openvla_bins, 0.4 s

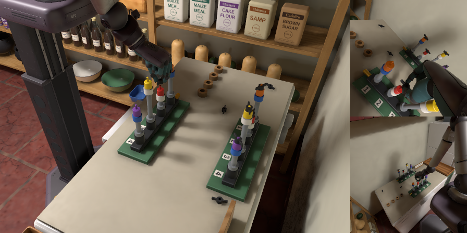R -46 -119 963, 3 76 65, 98 10 -15, 3, tips 15 34 124, 16 60 125, 7 45 63, -10 43 56, -22 42 51. Base. Camera 739, 0 -75 -66

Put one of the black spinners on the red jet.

127 136 135 128 128 128 0 128 128 128 128 128 128 128 128 128 128 128 128 128 128 128 128 128 128
